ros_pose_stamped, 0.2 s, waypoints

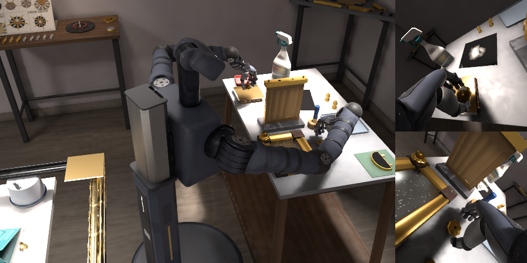R 658 -119 790, 0 0 -100, 16 99 0, 58, tips 15 10 124, 21 83 126, 4 83 125, -13 84 121, -28 85 109. L 607 337 851, 0 0 -100, -100 1 0, 40, tips 16 -20 124, 21 -74 125, 4 -75 125, -12 -69 122, -28 -71 109. Base. Camera -561 -975 1887, 44 67 -60, 83 -56 -2
right_pose: {position: {x: 0.6578, y: -0.1190, z: 0.7896}, orientation: {x: -0.080, y: -0.997, z: 0.000, w: 0.001}}
right_gripper: {position: 0.0579}
right_thumb: {thumb_x: 0.0151, thumb_y: 0.0102, thumb_z: 0.1243}
right_index: {index_x: 0.0215, index_y: 0.0829, index_z: 0.1255}
right_middle: {middle_x: 0.0036, middle_y: 0.0833, middle_z: 0.1252}
right_ring: {ring_x: -0.0125, ring_y: 0.0836, ring_z: 0.1212}
right_little: {little_x: -0.0278, little_y: 0.0854, little_z: 0.1093}
left_pose: {position: {x: 0.6074, y: 0.3367, z: 0.8509}, orientation: {x: 0.705, y: -0.709, z: 0.000, w: 0.000}}
left_gripper: {position: 0.0396}
left_thumb: {thumb_x: 0.0156, thumb_y: -0.0200, thumb_z: 0.1242}
left_index: {index_x: 0.0213, index_y: -0.0742, index_z: 0.1254}
left_middle: {middle_x: 0.0044, middle_y: -0.0750, middle_z: 0.1248}
left_ring: {ring_x: -0.0121, ring_y: -0.0685, ring_z: 0.1216}
left_little: {little_x: -0.0278, little_y: -0.0706, little_z: 0.1092}
base: {forward: 0.0000, left: 0.0000, turn_left: 0.000}

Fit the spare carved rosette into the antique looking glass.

right_pose: {position: {x: 0.6580, y: -0.1189, z: 0.7754}, orientation: {x: -0.084, y: -0.996, z: 0.000, w: 0.002}}
right_gripper: {position: 0.0511}
right_thumb: {thumb_x: 0.0151, thumb_y: 0.0162, thumb_z: 0.1243}
right_index: {index_x: 0.0205, index_y: 0.0809, index_z: 0.1255}
right_middle: {middle_x: 0.0036, middle_y: 0.0823, middle_z: 0.1252}
right_ring: {ring_x: -0.0126, ring_y: 0.0806, ring_z: 0.1212}
right_little: {little_x: -0.0278, little_y: 0.0824, little_z: 0.1093}
left_pose: {position: {x: 0.6075, y: 0.3367, z: 0.8506}, orientation: {x: 0.705, y: -0.709, z: 0.000, w: 0.000}}
left_gripper: {position: 0.0246}
left_thumb: {thumb_x: 0.0171, thumb_y: -0.0350, thumb_z: 0.1212}
left_index: {index_x: 0.0208, index_y: -0.0648, index_z: 0.1236}
left_middle: {middle_x: 0.0046, middle_y: -0.0708, middle_z: 0.1238}
left_ring: {ring_x: -0.0122, ring_y: -0.0694, ring_z: 0.1216}
left_little: {little_x: -0.0277, little_y: -0.0711, little_z: 0.1091}
